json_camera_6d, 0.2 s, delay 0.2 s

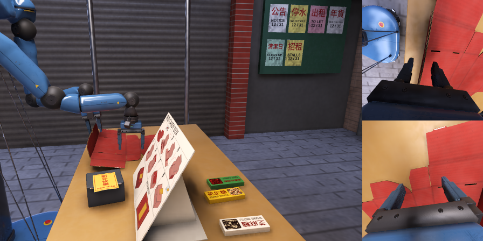R -237 123 1241, -4 97 25, -98 1 -20, 94. L -473 54 1439, 13 95 29, 97 -18 15, 46. Base. Camera 502, 1 -97 -26
{"right": {"position": [-0.237, 0.123, 1.241], "rotation": [0.191, 0.257, -0.947, -0.981, 0.008, -0.195], "gripper": 0.094}, "left": {"position": [-0.473, 0.054, 1.439], "rotation": [-0.194, -0.258, 0.946, 0.973, -0.177, 0.151], "gripper": 0.046}, "base": [0.000, 0.000, 0.000]}

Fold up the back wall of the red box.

{"right": {"position": [-0.237, 0.123, 1.241], "rotation": [0.191, 0.257, -0.947, -0.981, 0.008, -0.195], "gripper": 0.094}, "left": {"position": [-0.472, 0.023, 1.434], "rotation": [-0.193, -0.258, 0.947, 0.973, -0.176, 0.151], "gripper": 0.050}, "base": [0.000, 0.000, 0.000]}
